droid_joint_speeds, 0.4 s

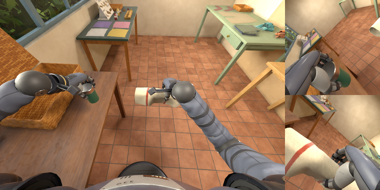R joints 28 23 -36 130 6 -101 42, 493 -120 212, 18 -1 -98, 98 0 18, 52, tips 16 8 124, 21 75 126, 3 75 126, -13 72 121, -28 69 109. L joints 32 73 -30 135 53 -67 41, 463 260 263, 14 -4 -99, -96 25 -15, 48, tips 16 -14 125, 21 -76 125, 4 -76 125, -13 -70 122, -27 -72 109. Torso joints 759. Base. Head 0 52. Camera 125 2 664, 62 0 -79, 0 -100 0

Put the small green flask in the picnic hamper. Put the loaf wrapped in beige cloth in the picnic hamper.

[0.01, -0.01, -0.01, 0.00, -0.01, -0.01, 0.00, 0.61, 0.000, 0.000, 0.000, 0.000, 0.000, 0.000, 0.000, 0.000, 0.000, 0.000, 0.000, 0.000, 0.000, 0.000, 0.000, -0.02, 0.03, 0.01, 0.00, 0.01, 0.03, -0.01, 0.66, 0.000, 0.000, 0.000, 0.000, 0.000, 0.000, 0.000, 0.000, 0.000, 0.000, 0.000, 0.000, 0.000, 0.000, 0.000, 0.000, 0.001, 0.000, -0.139, 0.00, 0.00]
